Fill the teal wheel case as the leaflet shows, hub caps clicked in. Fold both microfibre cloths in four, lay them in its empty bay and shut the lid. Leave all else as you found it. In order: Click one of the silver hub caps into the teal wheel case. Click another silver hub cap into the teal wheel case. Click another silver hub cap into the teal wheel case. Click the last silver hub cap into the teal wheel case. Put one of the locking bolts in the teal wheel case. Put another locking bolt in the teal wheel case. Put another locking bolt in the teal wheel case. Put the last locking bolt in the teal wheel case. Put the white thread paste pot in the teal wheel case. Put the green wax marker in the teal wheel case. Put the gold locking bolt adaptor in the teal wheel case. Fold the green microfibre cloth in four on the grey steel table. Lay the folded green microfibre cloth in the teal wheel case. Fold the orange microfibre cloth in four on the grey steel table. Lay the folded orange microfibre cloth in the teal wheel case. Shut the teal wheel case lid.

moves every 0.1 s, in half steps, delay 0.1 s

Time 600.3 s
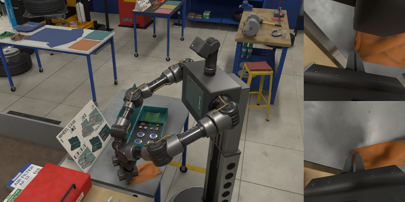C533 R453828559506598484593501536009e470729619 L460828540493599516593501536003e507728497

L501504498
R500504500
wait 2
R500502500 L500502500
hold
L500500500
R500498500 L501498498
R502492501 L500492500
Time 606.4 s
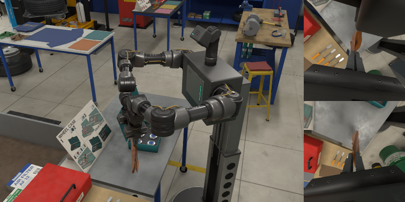C533 R467756564506599484593500536009e460673635 L474756545494599516593500536003e509673484

hold
R502498512500496500500 L503498512500496500500
R505498524500492500500 L508498527500492500500
R505496539498488499500 L514496545500488500500
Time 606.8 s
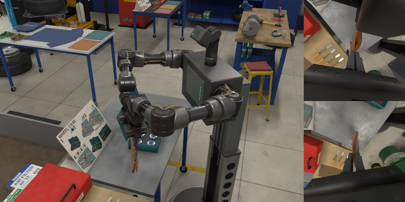C533 R467756566507599484593500537009e460673635 L475756546494598516593500538003e509673484

R508494549498486499500 L515494556500486500500e481484540
R508494553500484500500 L516494561500484500500e481472546
R508494553500484500500 L518494560500484500500e481478546
R509494551500484500500 L519494558500484500500
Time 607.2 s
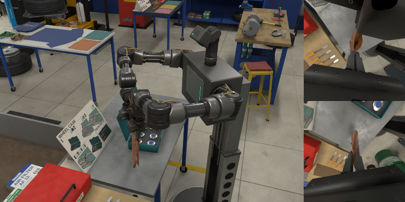C533 R469755575508598484588500547009e459673644 L478755558492599515588500547003e506670491

R508494549500484500500 L518494555500484500500
R508496549502484501500 L517496557500484500500
R507496551503484499500 L517496557500484500500
R508496553501484498500 L519494558500484500500
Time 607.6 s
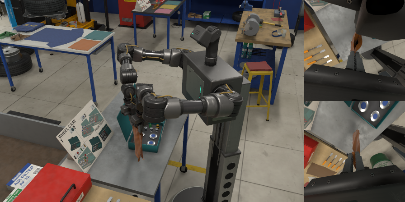C533 R470754586509598485582500557009e458671654 L482754569490599514582500557003e501669501

R509494551500484500500 L518494560502484501500
R509494551500484500500 L516494559502484501500e489484556
R509494550500484500500 L517494557500484500500e493468569
R508496549500484500500 L517494553500484500500e495470563
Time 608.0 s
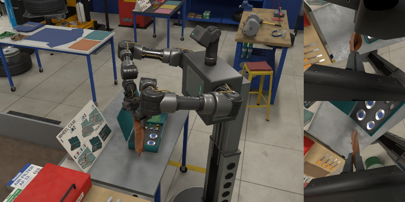C533 R472753597512598487575500566009e458671663 L485753582488598513575500566003e498668513

R506496544500486500500 L517496548500486500500
R505496535500488500500 L512498538500490500500
R503498523e506492518 L509498525500492500500
R502500512503496499500 L503498512
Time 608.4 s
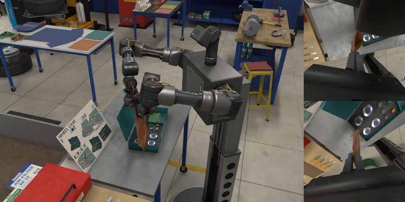C533 R473752605512598487569501573009e459670672 L488752591487598512569500572003e497664524

hold
R502498496500500500500
hold
hold
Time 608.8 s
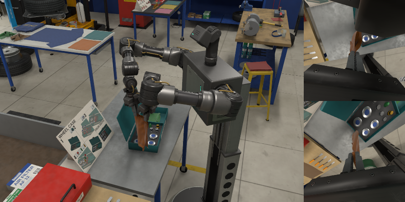C533 R473752606513598488568500573009e459669673 L488752592487598512568500573003e497664526

hold
B500500496
R500500500 B500500489
B500500478
